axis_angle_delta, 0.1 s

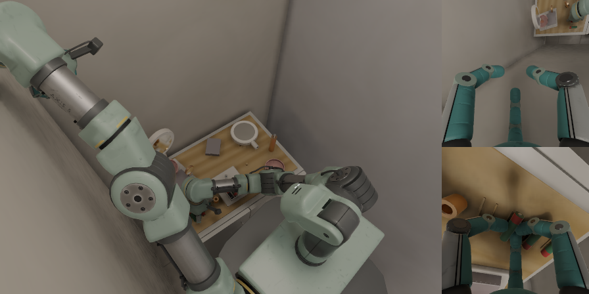R 431 5 10, 0 0 -100, 18 98 0, 9, tips 0 -20 132, 7 5 132, -7 5 133. L 584 155 772, 41 -20 -89, -89 -30 -34, 40, tips 0 28 147, 24 -14 146, -24 -14 147. Base. Camera 36 236 1265, 38 -35 -86, -69 -72 -2

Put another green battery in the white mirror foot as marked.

right position: -0.2 -0.9 1.5; rotation: 0.38 -0.92 0.00 4.2; gripper: 0.0; thumb: 0.0 0.5 -0.2; index: -0.5 -0.3 -0.4; middle: 0.5 -0.3 -0.4
left position: 0.1 0.0 0.0; rotation: 0.97 0.24 -0.05 0.1; gripper: 4.0; index: 0.0 0.0 0.0; middle: 0.0 0.0 0.0
base: 0.0 0.0 0.0
